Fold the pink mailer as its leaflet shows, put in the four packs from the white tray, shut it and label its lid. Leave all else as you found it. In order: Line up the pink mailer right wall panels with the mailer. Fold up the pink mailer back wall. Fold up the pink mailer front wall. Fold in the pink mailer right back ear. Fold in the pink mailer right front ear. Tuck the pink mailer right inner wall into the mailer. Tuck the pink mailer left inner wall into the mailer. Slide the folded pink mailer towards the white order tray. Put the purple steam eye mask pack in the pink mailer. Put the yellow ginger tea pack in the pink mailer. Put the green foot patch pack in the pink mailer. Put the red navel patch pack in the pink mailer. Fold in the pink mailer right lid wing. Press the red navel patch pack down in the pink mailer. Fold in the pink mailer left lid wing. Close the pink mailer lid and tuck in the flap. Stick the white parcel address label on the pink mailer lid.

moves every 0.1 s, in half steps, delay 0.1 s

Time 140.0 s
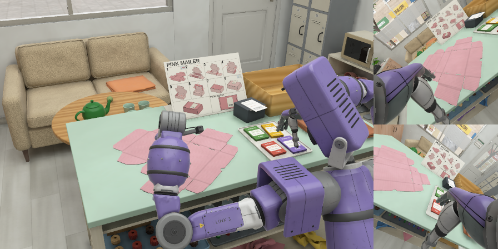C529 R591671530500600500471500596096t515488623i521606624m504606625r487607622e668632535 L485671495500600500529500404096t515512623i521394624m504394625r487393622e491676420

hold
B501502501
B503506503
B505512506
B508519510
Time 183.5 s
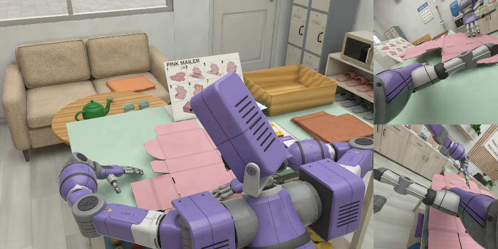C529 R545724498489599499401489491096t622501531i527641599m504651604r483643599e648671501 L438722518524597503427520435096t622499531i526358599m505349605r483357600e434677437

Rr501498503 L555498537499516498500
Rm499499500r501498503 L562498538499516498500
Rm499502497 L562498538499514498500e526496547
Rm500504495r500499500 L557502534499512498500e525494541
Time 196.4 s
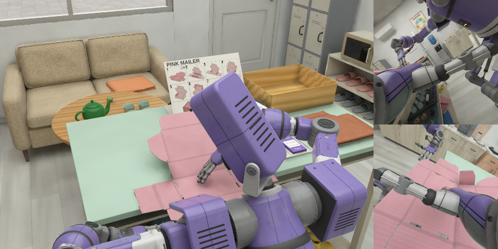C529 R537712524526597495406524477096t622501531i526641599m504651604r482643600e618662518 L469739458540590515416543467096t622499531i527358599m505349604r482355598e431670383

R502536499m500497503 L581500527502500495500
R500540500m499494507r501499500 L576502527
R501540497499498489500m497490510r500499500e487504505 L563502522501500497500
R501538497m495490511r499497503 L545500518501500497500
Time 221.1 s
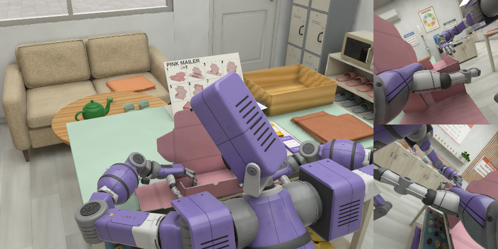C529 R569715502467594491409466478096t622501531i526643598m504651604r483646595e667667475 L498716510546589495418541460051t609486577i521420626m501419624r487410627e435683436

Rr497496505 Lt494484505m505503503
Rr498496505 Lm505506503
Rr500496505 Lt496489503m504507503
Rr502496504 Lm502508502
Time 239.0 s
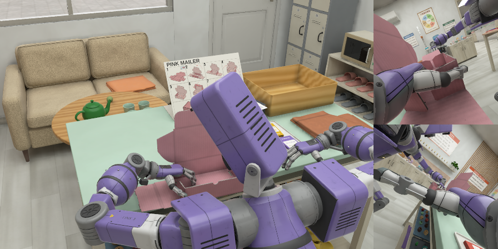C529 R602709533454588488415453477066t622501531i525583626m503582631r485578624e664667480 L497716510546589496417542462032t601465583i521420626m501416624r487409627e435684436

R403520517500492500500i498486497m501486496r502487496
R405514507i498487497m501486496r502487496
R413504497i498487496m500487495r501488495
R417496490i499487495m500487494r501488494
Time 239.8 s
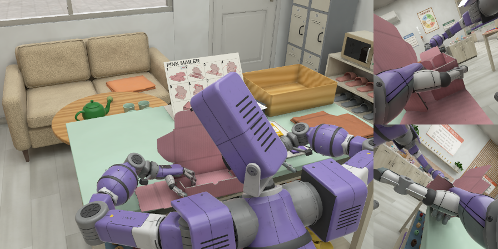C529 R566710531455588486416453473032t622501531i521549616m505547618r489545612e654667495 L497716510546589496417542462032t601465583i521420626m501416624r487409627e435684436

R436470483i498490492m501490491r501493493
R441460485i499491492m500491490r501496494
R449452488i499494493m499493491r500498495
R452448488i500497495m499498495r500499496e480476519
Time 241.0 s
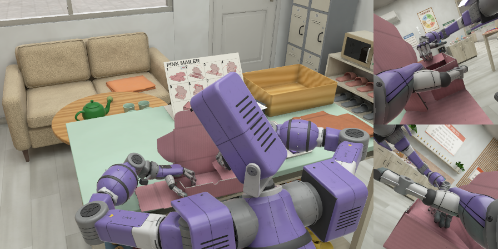C529 R531703520455588486416453472014t622501531i519531595m505529597r490534597e639667508 L497716510546589496417542462032t601465583i521420626m501416624r487409627e435684436

R511556508
R508536507
R503524505
R500518504t500501500m500499498
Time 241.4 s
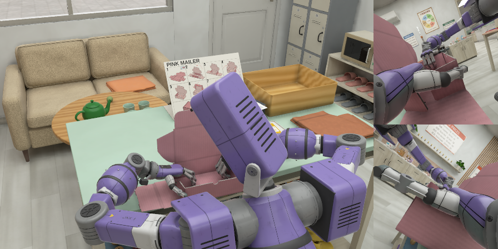C529 R532713520456588485416453473013t622502528i519531595m505530601r490534597e639671508 L497716510546589496417542462032t601465583i521420626m501416624r487409627e435684436

Rt500502498m499498497
Rt500502497m499498496
Rt500502497
R498512505t501502497
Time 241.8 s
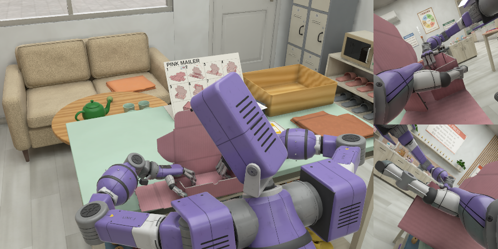C529 R533713520456589485416454473010t622505523i519531595m504530600r490534597e639671508 L497716510546589496417542462032t601465583i521420626m501416624r487409627e435684436

R501512506
R506514508
R514514511t496486517
R520512512t496485516
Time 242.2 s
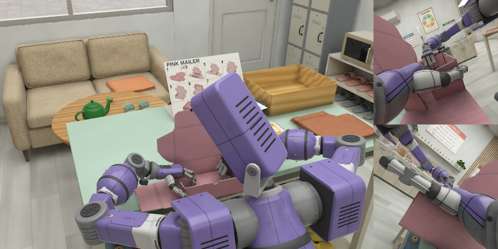C529 R533714521456588485416453472005t624510521i519531595m504530598r490534597e639672508 L497716510546588496417542462032t601465583i521420626m501416624r487409627e435684436

R525510514t496487514
R525508514t497494511i500498498
R528504515t500501501i499495494e513492491
R530500514t502504493i499493492r500498498e518492487 Lt500503501
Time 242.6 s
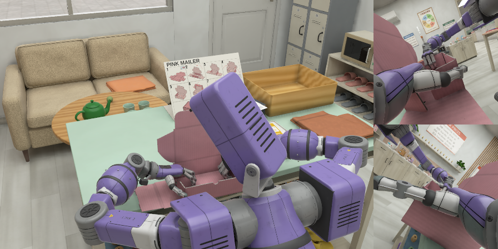C529 R535714522455588486416453472025t619494540i520535599m504534603r490535598e641672507 L497716510546589496417541462031t601464583i521420626m501415624r486408627e435684436

R526498512t503505491i499493491r501496496 L496534500t501505501
Rt502504494r501495495 Lt501507501
Rt500501496i500493490r501494494 Lt501502500
Ri501494491r500498497 Lt500499500
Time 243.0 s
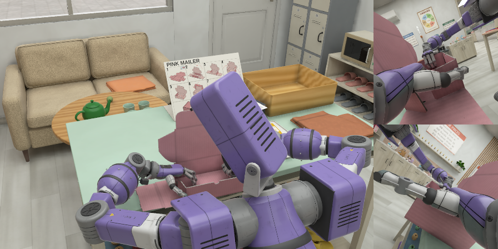C529 R539714523455588486416453472012t623504535i519532596m504530600r491532596e643671505 L498716511546589495417541462036t601468584i521420626m501414624r486407627e435683436

R499502503500500500500r500499499 Lt500497499
Rr500502500
Ri500496493m500499498r499504503
Ri499497495m499499497r499503503
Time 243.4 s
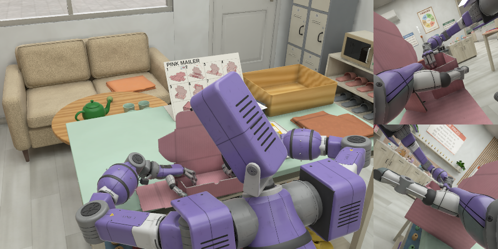C529 R538714522455588486416453472013t622501531i520530594m504529598r491531595e643671505 L498716511546589495417541462034t602466583i521420626m501414624r486407627e435683436

Ri498498496r500501501
Ri498500498
R508498507i499501499
R513494509499502498500i500501500r500499500
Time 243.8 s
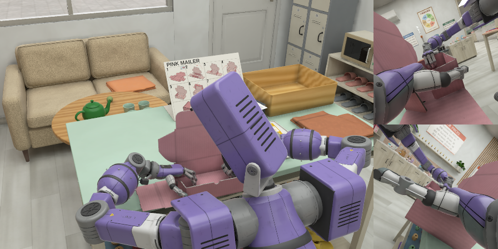C529 R538714522455588485416453472013t622501531i518530594m503529597r490534597e643671505 L498716511546589495417541462034t602466583i521420626m501414624r486407627e435683436

R513494509i501500501m500498497
R511496508i502498499
Ri501496496
Ri502494493r500498498
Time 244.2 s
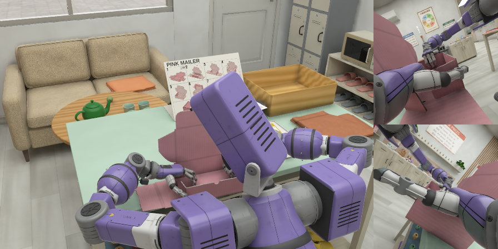C529 R540713523456588485416453473016t622501531i520534598m504532601r490534598e643671505 L498716511546589495417541462034t602466583i521420626m501414624r486407627e435683436

Ri501493492
R508502507i500493491r501498497
R511508508i498494490r501498496
R513514509i497494490
R513522509i497494490
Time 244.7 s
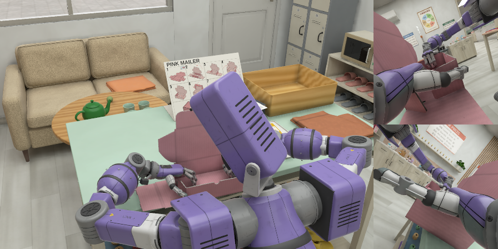C529 R539713522456588485416453472016t622501531i520533596m504531600r491533596e643671505 L498716511546589495417541462034t602466583i521420626m501414624r486407627e435683436

R512530510i497494491r500498499
R512536510i498494493r500498501
R510534511i500494495r499499503
R510532511i501494497r499501504
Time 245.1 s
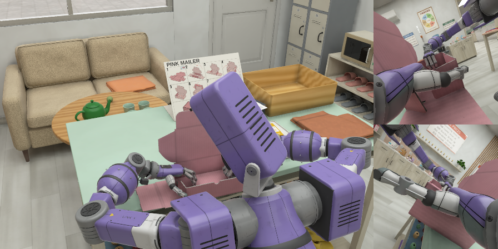C529 R539716522456589486416454472016t622501531i518533595m503531598r491532596e643672505 L498716510546589495417541462034t602466583i521420626m501413624r486407627e435683437

Ri501494498r499502504
R511530508i502494498r500503502
Ri502494497r500501499 L496536502
Ri501494495r501499497
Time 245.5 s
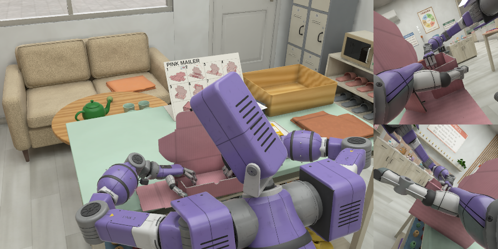C529 R539717523457589487415455472015t622501531i520531597m504532599r490535600e643672505 L498716510546589495417541462034t602466583i521420626m501413624r486407627e436683437

Ri499494493
hold
Lt501501498
Lt512510483
Lt514513484
Lt512511485
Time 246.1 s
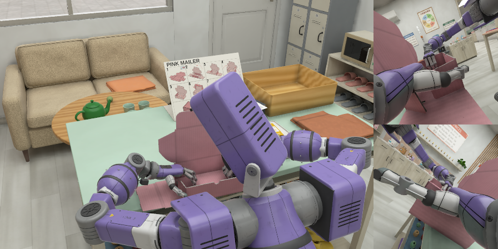C529 R539717523457589487415455472015t622501531i520531597m504532599r491534597e643672505 L498717510546589496417541462037t605468579i521420626m501413624r486407627e435684437

Lt508510486
Lt505510488
hold
hold
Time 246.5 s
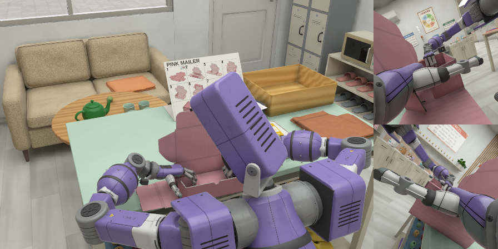C529 R539717523457589487415455472015t622501531i520531597m504532599r491534597e643672505 L498717510546589496417541462052t619483558i521420626m501413624r486407627e435684437

hold
hold
R506522508
R504512507
R501500506496502497500
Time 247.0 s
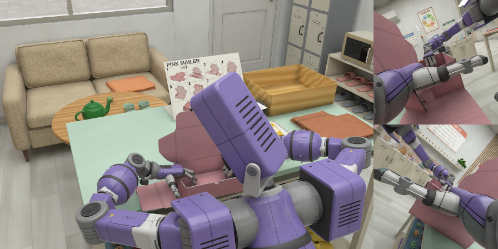C529 R539717523457589487415455472015t622501531i520531597m504531599r491534597e643672505 L498717510546589496417541462056t620488555i521420626m501413624r486407627e435684437

R496490506495502485500
R494488505493504463500e470450524 L496536500
R495492507494506443500i499503499e448426535
R496500509495508433500i499506502
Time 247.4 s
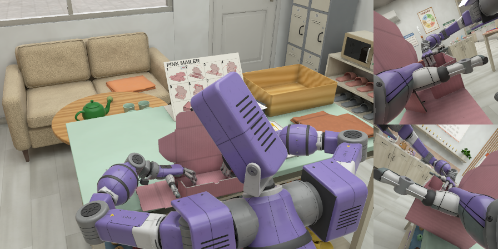C529 R539715522474595485408470475012t622501531i520528595m503529597r491533597e640667508 L498717511546589496417541462056t620488555i521420626m501414624r486407627e435684436

R496502509495506442500i500506502
R497504508498504470500i501502501
Ri501498499
R502502504
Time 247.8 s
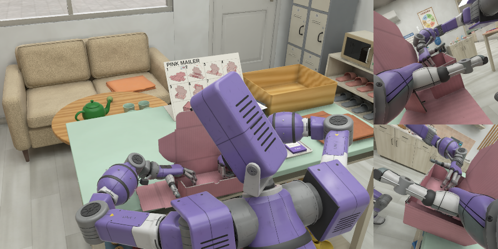C529 R539715523504598483402501479015t622501531i519534596m503529596r491533597e628656514 L498717511546589496417541462056t620488555i521420626m501414624r486407627e435684436

Ri500498499
R497502504 L497502504500500500500
hold
R499502503500500500500
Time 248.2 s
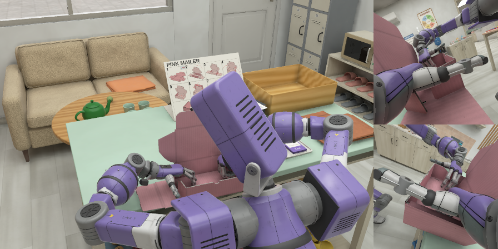C529 R539716523505598483402501479014t622501531i520532595m503529596r491533597e628656514 L497716511547588498418543463053t620488555i521420626m500420624r486412628e435684436

Lm499503500r500502500
hold
Lr500503500
R500502500498500496500 L499510498495500503500
R499504498498502492500 L500512496493500504500
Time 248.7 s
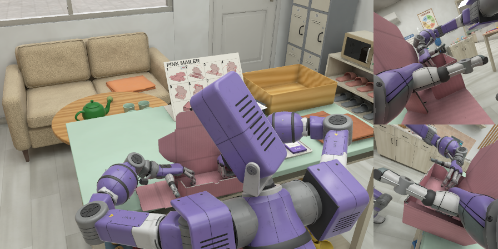C529 R539715523505598483402501479014t622501531i520532595m503529596r491533597e628656514 L498716511547588497418543462052t620488555i521420626m500421624r486413628e435684436

R496512497499502489500 L500514496m500503500
R497522499500500491500 Lm500503500r500504500
R500526500 L499514498495500503500r501505500
R500522500
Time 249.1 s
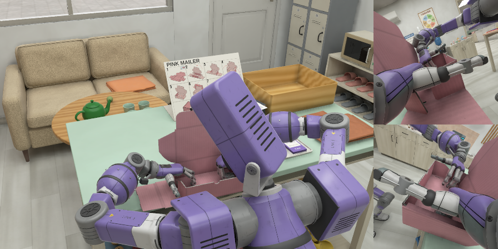C529 R539718523511598483402507479013t622501531i520532595m503528595r491533597e625655515 L498716511547588496418542462053t620488555i521420626m499420624r485412628e435684436

R503520501r499502502 L503508496494500505500r501506501
Rr499504505 L505498497491500509500
Rr499506508 L513482498488502515500m500503500
Rr499508509 L518464500485502519500m500506499r501506500
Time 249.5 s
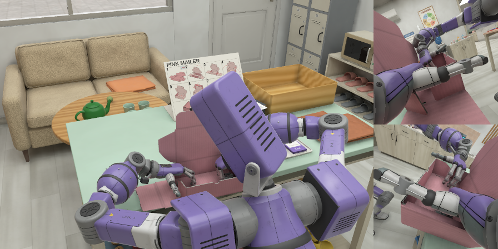C529 R538719523511598484402507479013t622501531i520532595m503527594r490531593e625656515 L498715510545589495417539460052t620488555i521420626m499421624r485412628e435683436

Rr499508509 L516442496495504521500r501504500e499450516
Rr499508509 L509428491511504517500e493450499
Rr500509509 L495424487524506512500r500501500e486460476
L485424483533506508500e482468464
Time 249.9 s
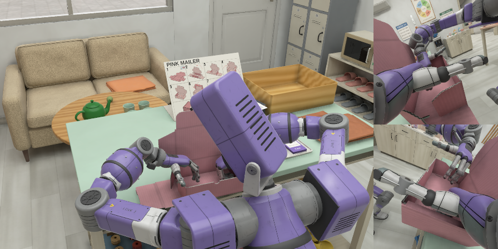C529 R539718523510598484402507480013t622501531i520532595m503528595r489532595e625656515 L500705509532594492412527461050t620488555i521420626m500426623r486419628e435674439

L456444484527504504500e480482452
L423470485512500501500e482492451
L399488486502496499500e485494452
Rr496506508 L394496486500494500500
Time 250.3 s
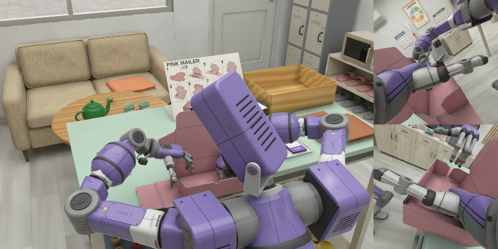C529 R539718523510598485402507480014t622501531i520532595m503528595r493534596e625656515 L491693506528596508410529468050t620488555i521420626m500427623r486419628e431669430

L390496486500494500500
R503518501r497506507 L393498487498494501500
L395506492498490501500
L402518500497486504500e497498486
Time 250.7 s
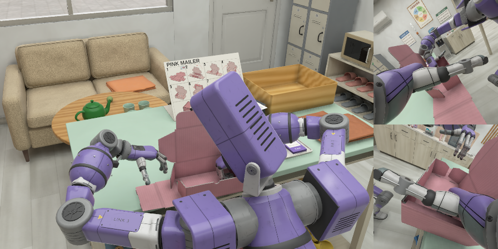C529 R539718524510598485402507480013t622501531i520532595m503528595r489533596e625656515 L469691502528595510411530464050t620488555i521420626m500427623r486419628e429669421

L409536515496478506500e498498492
L420552529496472509500
L437554531496472509500
L456540524497478508500
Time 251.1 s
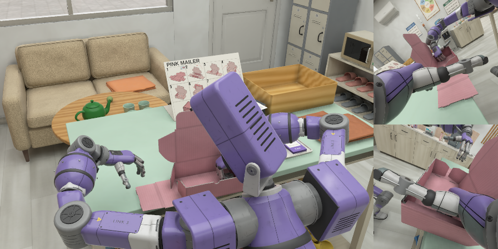C529 R539718523510598485402507480013t622501531i520532595m503528595r490533596e625656515 L449698504524596512417526451050t620488555i521420626m500427623r486419628e429670419

L476522514498488505500
L490510507
hold
hold
